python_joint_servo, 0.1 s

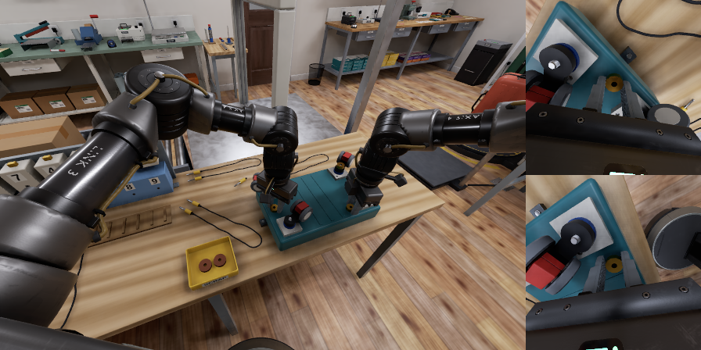R joints 105 21 -125 92 -60 13 56, 564 -205 75, 0 0 -100, -97 -26 0, 26. L joints 99 2 -112 87 -69 10 147, 527 38 75, 0 0 -100, 46 89 0, 25. Torso joints 703. Base. Camera 131 13 602, 70 11 -70, 16 -99 0
right.servo_j([1.834, 0.358, -2.185, 1.603, -1.041, 0.226, 0.971])
right.gripper.move(0.026)
left.servo_j([1.730, 0.043, -1.958, 1.513, -1.198, 0.180, 2.569])
left.gripper.move(0.025)
torso.move(0.703)
base.move(0.000, 0.000, 0.000)

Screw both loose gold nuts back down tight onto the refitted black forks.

right.servo_j([1.864, 0.363, -2.178, 1.619, -1.057, 0.246, 0.952])
right.gripper.move(0.000)
left.servo_j([1.744, 0.046, -1.948, 1.523, -1.208, 0.189, 2.573])
left.gripper.move(0.000)
